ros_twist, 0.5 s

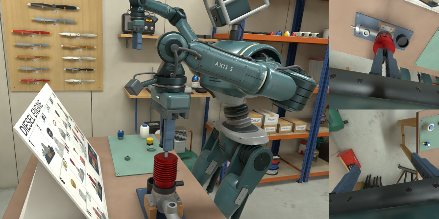R 387 -277 368, 0 0 -100, 0 100 0, 110. L 462 486 182, 0 1 -100, 6 -100 -1, 8. Base. Camera 630 991 403, -29 -92 -26, -96 29 5

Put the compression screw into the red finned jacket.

right_twist: {linear: {x: 0.000, y: 0.000, z: 0.000}, angular: {x: 0.00, y: 0.00, z: 0.00}}
right_gripper: {position: 0.110}
left_twist: {linear: {x: 0.000, y: 0.000, z: 0.000}, angular: {x: 0.00, y: 0.00, z: -0.01}}
left_gripper: {position: 0.043}
cmd_vel: {linear: {x: 0.000, y: 0.000}, angular: {z: 0.000}}
